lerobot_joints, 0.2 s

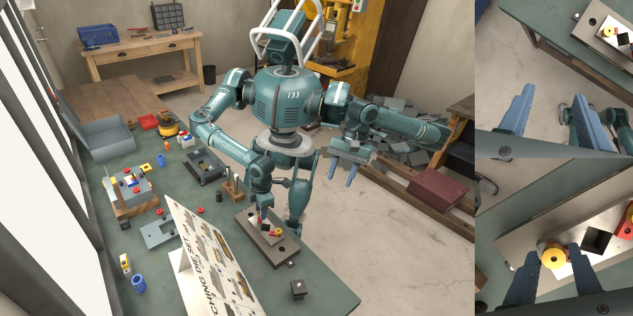R joints 88 0 -96 73 -89 84 -60, 463 72 73, -1 0 -100, 72 69 0, 34. L joints 84 74 -56 127 -87 100 41, 386 294 251, 30 -5 -95, -20 -98 0, 44. Torso joints 401. Base. Camera 1040 282 788, -71 -36 -61, -44 90 -3
{"right_j1.pos": 88.2, "right_j2.pos": 0.0, "right_j3.pos": -96.2, "right_j4.pos": 73.2, "right_j5.pos": -89.4, "right_j6.pos": 83.5, "right_j7.pos": -60.5, "right_grip.pos": 31, "left_j1.pos": 83.9, "left_j2.pos": 73.5, "left_j3.pos": -56.4, "left_j4.pos": 126.7, "left_j5.pos": -86.6, "left_j6.pos": 100.3, "left_j7.pos": 40.9, "left_grip.pos": 40, "t1.pos": 401.3, "forward.pos": 0.0, "left.pos": 0.0, "turn_left.pos": 0.0}

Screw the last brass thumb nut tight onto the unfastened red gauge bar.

{"right_j1.pos": 88.2, "right_j2.pos": 0.0, "right_j3.pos": -96.2, "right_j4.pos": 73.3, "right_j5.pos": -89.4, "right_j6.pos": 83.5, "right_j7.pos": -57.0, "right_grip.pos": 0, "left_j1.pos": 83.9, "left_j2.pos": 73.5, "left_j3.pos": -56.4, "left_j4.pos": 126.7, "left_j5.pos": -86.6, "left_j6.pos": 100.3, "left_j7.pos": 40.9, "left_grip.pos": 40, "t1.pos": 401.3, "forward.pos": 0.0, "left.pos": 0.0, "turn_left.pos": 0.0}
